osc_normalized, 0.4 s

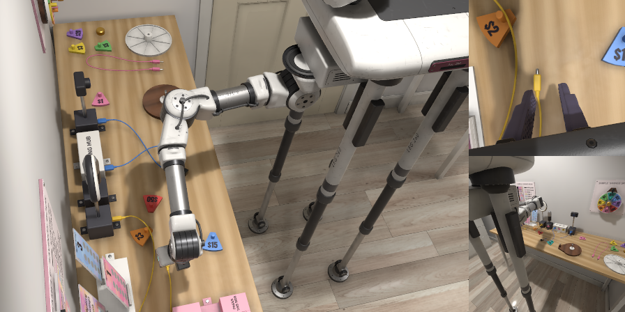R 663 312 70, 1 -34 -94, -100 -7 1, 30. Camera 837 941 1408, -26 -55 -79, -95 28 11

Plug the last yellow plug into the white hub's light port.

[0.110, 0.012, -0.052, -0.036, -0.005, -0.270, 0.46]
